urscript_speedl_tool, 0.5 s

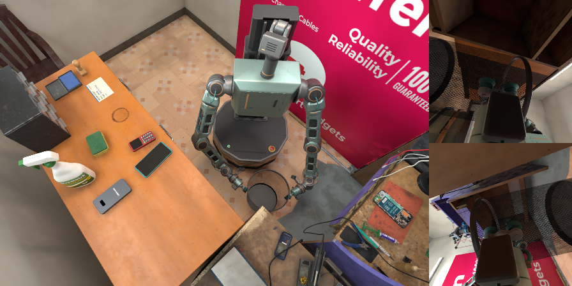R 197 1519 328, 67 -5 -74, 7 100 1, 40. L 438 1520 288, -85 -4 -52, 6 -100 -2, 40. Camera 1821, -1 91 41, 100 1 0

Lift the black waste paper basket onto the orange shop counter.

speedl(in_tool([-0.007, -0.104, 0.005, 0.00, 0.00, 0.00]), a=5) # right
rq_move(0) # right
speedl(in_tool([-0.005, 0.103, 0.005, 0.00, 0.00, 0.00]), a=5) # left
rq_move(0) # left
